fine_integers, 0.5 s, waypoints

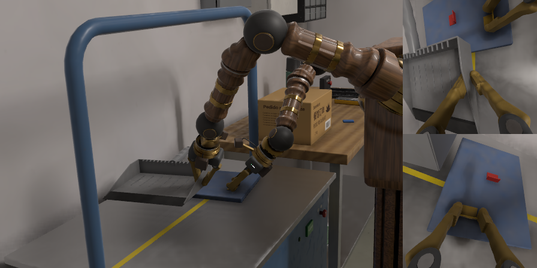R 522 107 35, 69 9 -72, 13 -99 0, 33. L 552 251 94, 36 -34 -87, -93 -26 -28, 3. Camera -117 1375 581, 49 -83 -26, -87 -50 -5
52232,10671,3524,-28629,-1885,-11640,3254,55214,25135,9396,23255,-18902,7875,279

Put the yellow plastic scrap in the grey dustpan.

52554,10459,13850,-28908,-2903,-10437,3075,54451,23569,9487,22513,-19663,7967,0
